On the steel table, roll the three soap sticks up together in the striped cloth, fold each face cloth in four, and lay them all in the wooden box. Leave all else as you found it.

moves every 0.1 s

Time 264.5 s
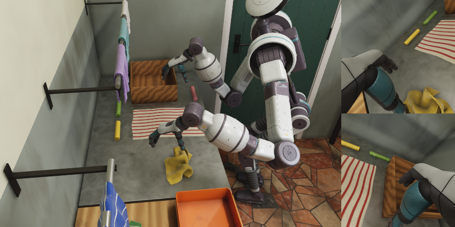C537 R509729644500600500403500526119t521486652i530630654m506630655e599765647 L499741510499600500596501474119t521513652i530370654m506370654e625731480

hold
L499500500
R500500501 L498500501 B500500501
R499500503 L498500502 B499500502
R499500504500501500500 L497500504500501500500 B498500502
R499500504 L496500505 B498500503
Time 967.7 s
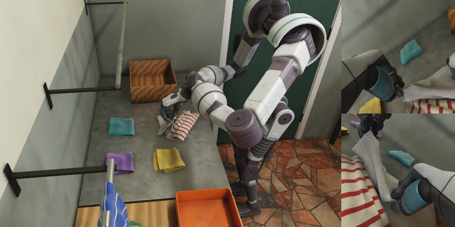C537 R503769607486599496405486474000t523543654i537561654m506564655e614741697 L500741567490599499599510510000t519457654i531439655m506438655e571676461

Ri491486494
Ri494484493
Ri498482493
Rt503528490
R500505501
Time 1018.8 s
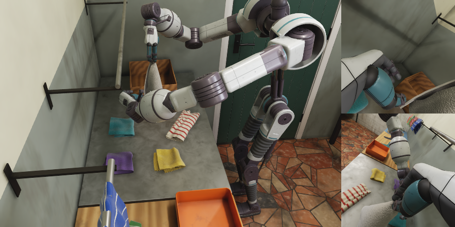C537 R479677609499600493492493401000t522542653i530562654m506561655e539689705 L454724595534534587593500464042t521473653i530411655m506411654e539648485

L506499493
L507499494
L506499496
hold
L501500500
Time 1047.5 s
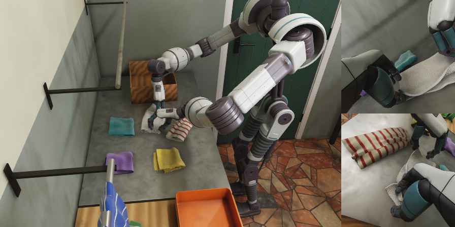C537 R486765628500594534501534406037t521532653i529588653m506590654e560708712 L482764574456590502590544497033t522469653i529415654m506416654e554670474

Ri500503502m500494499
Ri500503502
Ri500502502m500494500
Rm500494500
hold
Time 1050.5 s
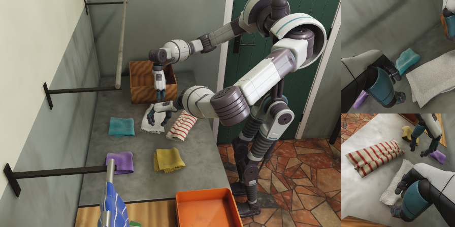C537 R488749629500597525497525403033t521531653i529584654m506585654e562704719 L485751567476597503597524492033t522468653i529415654m506416654e557651464

R499487503499502500500 L495493486499505493500
R499488504499502500500 L495495485498506493500e501475493
R499487504498503500500 L494495484498507492500
R499488504 L493496484499508492500
R498487504499502500500 L492495484499508493500
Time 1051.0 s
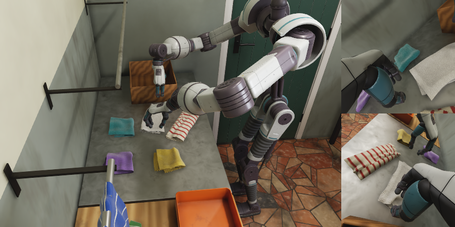C537 R488743631501598522493522403033t521531653i529584654m506585654e562702722 L483748559489599501597511479033t522468653i529415654m506416654e558639461

R498489503499502500500 L493497484499508493500
R498491503499503500500 L494498485499507493500e500482499
R498493503 L495498489499506495500e502489498
R499495502 L496499492500504496500e502495498
L497499496500502498500
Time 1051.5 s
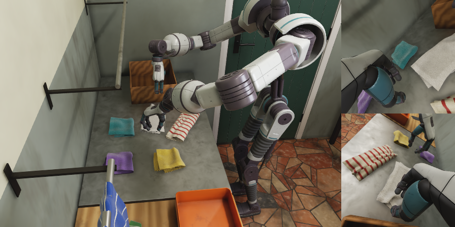C537 R487738633502598521489521403033t521531653i529584654m506585654e562700723 L480747552499600500595501468033t522468653i529415654m506416654e558632460

R500500500
hold
hold
hold
L501501500e505510496
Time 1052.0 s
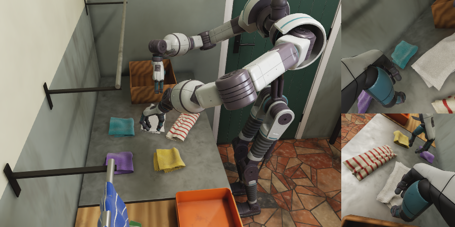C537 R487738633502598521490521403033t521531653i529584654m506585654e562700723 L480747551500600500595500467033t522468653i529415654m506416654e558631460

R500500500 Le510520492
L501501499e512525491
Le512525491
L500500499e513525492
Le512525493
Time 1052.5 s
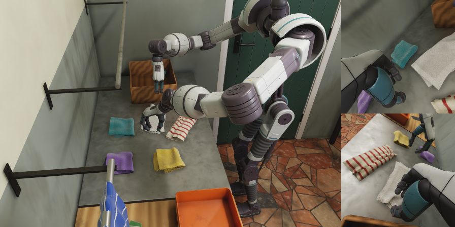C537 R487738633502598521490521403033t521531653i529584654m506585654e562700723 L480747551500600500595500467033t522468653i529415654m506416654e564643456

L500500499e512524494
Le512525496
Le512525497
L500500500500500500500e512524498
L502503500e511525498
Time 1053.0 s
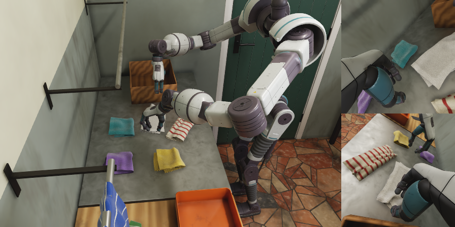C537 R487738633502598521490521403033t521531653i529584654m506585654e562700723 L480747551500600500595500467033t522468653i529415654m506416654e570656454

Le509518499
hold
hold
hold
L500501500
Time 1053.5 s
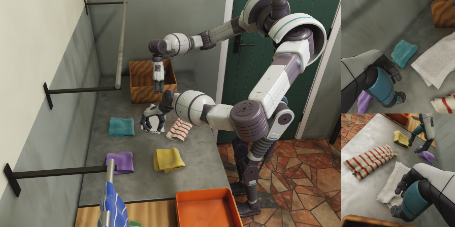C537 R487738633502598521490521403033t521531653i529584654m506585654e562700723 L480747551500600500595500467033t522468653i529415654m506416654e572660453

hold
Rt500496500i500504500m500503500 L499500501500501500500t500503500i500498500m500497500
R500500499499501500500t500493500i500507500m500507500 L498500503500504500500t500506500i500494500m500494500
R500501498t500490500i500510500m500510500 L496499506500507500500t500509500i500491500m500491500
R500501497499500500500t500489500i500510500m500511500 L494499509500509500500t500510500i500490500m500490500
R500502496498499500500t500491500i500508500m500508500 L493500512500511500500t500510500i500491500m500490500
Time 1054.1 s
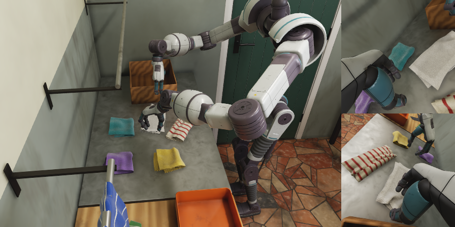C537 R487738632502598520489520403053t521521653i529595654m506595655e563701723 L478747554500600500591500459051t521477653i529406655m506406654e570659455

R500502495498500500500t500495500 L492501514500513500500m500494500
R501503494498500500500 L491500515500514500500
R501502493498500500500 L491499517500515500500
R500503492497500500500 L492500517500516500500
R500503491497500501500 L492500519501517500500e480489514
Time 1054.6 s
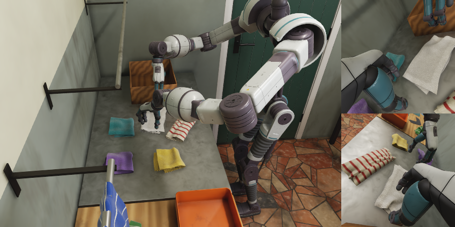C537 R487739628502599516489516402062t521516653i529599654m506599655e563702722 L474747562500600499577500436063t521484653i529401654m506400655e562656460

R501504491497500501500 L492500520501517500500
R501504490 L492499520500517500500
R500503490497500500500 L493499520500517500500
R500504490497500500500 L494500519501517500500
R501505489497500500500 L496501520501517499500
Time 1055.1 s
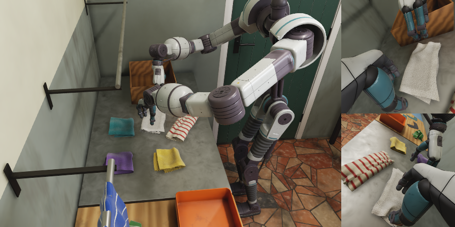C537 R487741623502599511489511401062t521516653i529599654m506600655e563705719 L471747572500600500554500416063t521484653i529401654m506400655e553654469

R501505486497500501500 L496501521500517500500e485506519
R502506484497500501500 L496501524500518500500
R502507482497499500500 L496502525500519500500
R502508480497499500500 L497503526500519500500
R502509479496499501500 L496503525500519500500
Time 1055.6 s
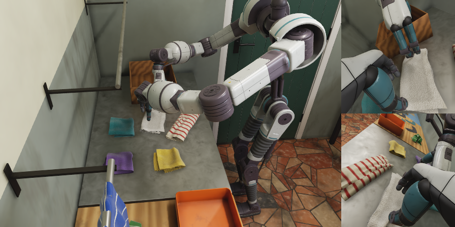C537 R488745614501600506490506401062t521516653i529599654m506600655e563709714 L469748585500600500523500403063t521484653i529401654m506400655e545659480

R502510479496500501500 L496503525500518500500
R501509482497500500500 L497504524500515500500e486508528
R502509484497499500500 L498504521500512500500e488505525
R502510487 L498504517500509500500e491505520
R501513489499500501500 L499507515500506500500e493507517
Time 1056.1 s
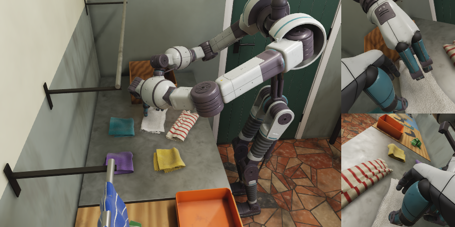C537 R489750604501600501491501400062t521516653i529599654m506600655e564713709 L467750596500600500497500400063t521484653i529401654m506400655e539664494

R500514491499500501500 L499510513500504500500e495508514
R500513492 L499510512501503500500e496508513
R501514494499500500500 L500513510501502500500
R500513495 L500513509501502500500
R500511497499500500500 L500510506
